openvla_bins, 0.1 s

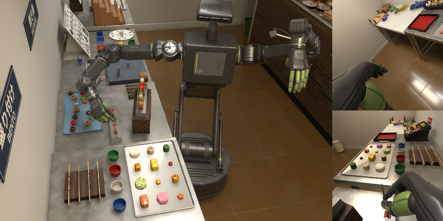R -256 41 1580, 61 58 54, 10 63 -77, 0, tips 15 41 125, 17 55 126, 6 44 70, -9 41 62, -22 40 56. L 507 -121 1339, -3 78 63, 6 -63 78, 96, tips 15 12 123, 21 -106 124, 4 -106 125, -13 -107 122, -28 -104 102. Base. Camera 1161, 3 -78 -63

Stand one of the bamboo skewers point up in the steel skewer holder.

128 132 131 128 128 128 1 128 128 128 128 128 128 128 128 128 128 128 128 128 128 128 128 128 128 128 128 128 255 128 128 128 128 128 128 128 128 128 128 128 128 128 128 128 128 128 128
